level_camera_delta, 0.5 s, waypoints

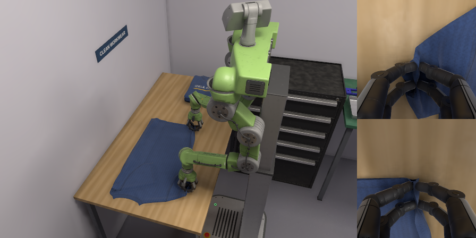R 53 1331 1514, -3 100 1, 95 3 -31, 1, tips 18 -12 141, 18 5 138, -18 8 139, -18 -8 139. L -5 1331 1020, 0 100 0, -95 0 31, 0, tips 19 9 143, 18 -6 143, -18 -8 143, -18 7 143. Base. Camera 1344, -3 63 77, 100 4 0

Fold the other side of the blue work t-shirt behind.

R497501501500500500532t500486506i500521509m500518507r500482507 L500502500500500500500t500474484i500536473m500537473r500462473 B500500500
